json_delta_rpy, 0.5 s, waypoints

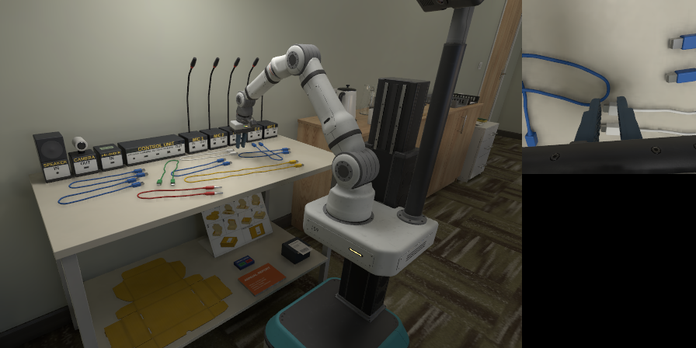R 39 -631 860, -1 -18 -98, 100 -5 0, 19. Base. Camera 878 497 1301, -60 -70 -38, -77 64 3

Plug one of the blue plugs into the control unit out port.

{"arm": {"position": {"x": -3.2, "y": -0.3, "z": -46.5}, "rotation": {"roll": -0.4, "pitch": -0.1, "yaw": 1.7}}}
